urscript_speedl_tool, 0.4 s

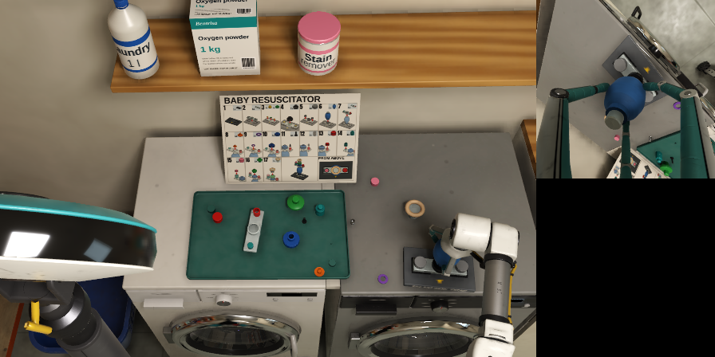R 435 1433 666, 11 95 28, -97 16 -18, 71, tips 0 -41 199, 36 22 199, -36 22 199. Base. Camera 1564, -3 84 54, 100 4 0

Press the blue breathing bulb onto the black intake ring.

speedl(in_tool([-0.001, 0.000, 0.002, -0.04, -0.02, -0.14]), a=5)
rq_move(174)
set_thumb([0.000, 0.000, 0.000])
set_index([0.000, 0.000, 0.000])
set_middle([0.000, 0.000, 0.000])
set_base([0.000, 0.000, 0.000])
